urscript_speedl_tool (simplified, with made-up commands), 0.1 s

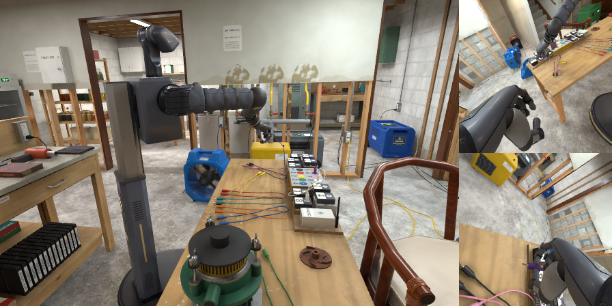R 202 393 1441, 24 94 -22, 68 -1 73, 0, tips 16 35 106, 21 55 108, 6 45 63, -10 42 56, -22 42 51. L -161 259 1738, -9 96 -26, -95 0 31, 8, tips 17 -31 106, 18 -63 108, 6 -43 74, -10 -41 66, -22 -39 59. Base. Camera 532, -1 30 96, 100 3 0

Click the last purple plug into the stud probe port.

right: speedl(in_tool([-0.227, 0.076, -0.021, -0.13, -1.05, -0.21]), a=5)
right: rq_move(253)
right: set_thumb([-0.002, -0.039, 0.026])
right: set_index([-0.003, 0.043, 0.028])
right: set_middle([0.000, 0.000, 0.000])
right: set_ring([-0.002, 0.011, -0.010])
right: set_little([0.000, 0.000, 0.000])
left: speedl(in_tool([0.000, 0.000, 0.000, 0.00, 0.00, 0.00]), a=5)
left: rq_move(234)
left: set_thumb([0.000, 0.000, 0.000])
left: set_index([0.000, 0.000, 0.000])
left: set_middle([0.000, 0.000, 0.000])
left: set_ring([0.000, 0.000, 0.000])
left: set_little([0.000, 0.000, 0.000])
set_base([0.000, 0.000, 0.00])
